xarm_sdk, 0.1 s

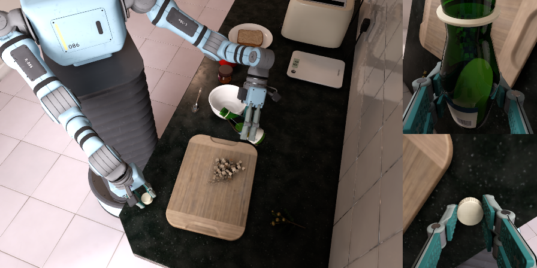R 559 -2 41, 8 27 -96, 0 -96 -27, 31. L 518 358 110, 50 -43 -75, -75 21 -63, 52. Camera 993 -16 915, -53 25 -81, 42 91 0
right.set_servo_cartesian([558.5, -2.1, 41.3, -164.6, -4.6, -1.0])
right.set_gripper_position(219)
left.set_servo_cartesian([518.2, 358.3, 110.1, -140.2, -12.2, -116.0])
left.set_gripper_position(368)

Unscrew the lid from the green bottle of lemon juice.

right.set_servo_cartesian([558.4, -4.9, 27.1, -165.5, -4.6, -1.2])
right.set_gripper_position(176)
left.set_servo_cartesian([483.6, 402.4, 103.8, -140.8, -11.3, -123.8])
left.set_gripper_position(297)
